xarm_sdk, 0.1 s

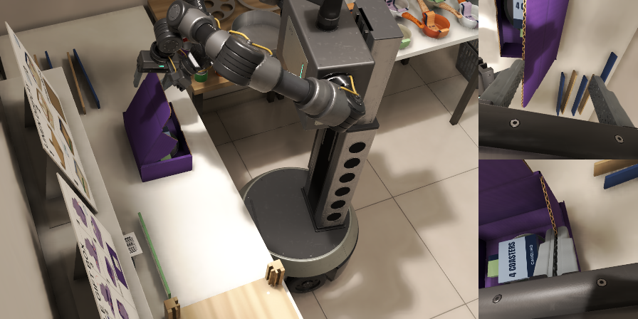R 553 -117 168, 79 9 -61, 9 -100 -2, 2. L 579 4 329, 27 -12 -96, 96 10 25, 79. Base. Camera 681 1334 1675, -18 -59 -79, -98 21 6
right.set_servo_cartesian([552.5, -116.9, 168.3, -178.1, -52.6, 3.9])
right.set_gripper_position(13)
left.set_servo_cartesian([579.0, 4.0, 328.9, 165.1, 8.3, 93.5])
left.set_gripper_position(609)
base.move(0.0, 0.0, 0.0)

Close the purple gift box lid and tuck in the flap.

right.set_servo_cartesian([552.9, -116.6, 166.9, -177.9, -52.3, 3.7])
right.set_gripper_position(0)
left.set_servo_cartesian([595.6, -14.6, 305.3, 167.2, 10.1, 99.1])
base.move(-0.1, 0.0, 0.0)
